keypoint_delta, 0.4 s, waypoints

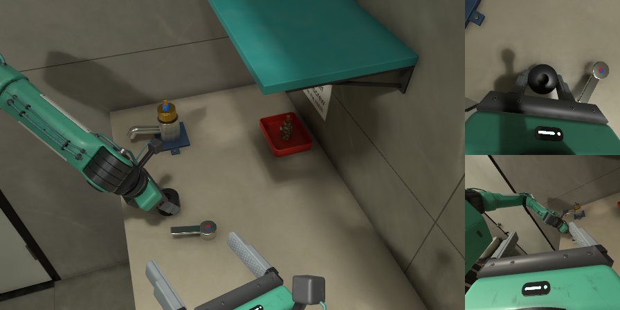R -49 442 254, -58 7 81, 78 33 54, 110. L -165 750 582, 41 86 30, 58 1 -82, 55. Base. Camera 773, -1 72 70, 100 1 0

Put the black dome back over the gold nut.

R500500500500500500500500500 L501493500492502507504502491 B500500500
